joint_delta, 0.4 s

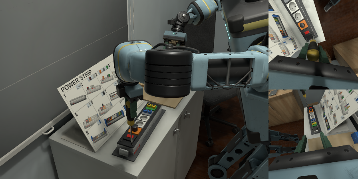R joints 46 92 -45 128 -51 41 -64, 359 -271 250, 21 76 -62, 96 -27 0, 46. L joints 123 40 -114 109 -83 72 -77, 452 185 214, 0 0 -100, -60 80 0, 33. Torso joints 472. Base. Camera 270 922 753, 19 -84 -51, -98 -21 -2

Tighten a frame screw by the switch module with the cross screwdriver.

R499499499499499500500500 L507494491497509500519467 T501 B500500500
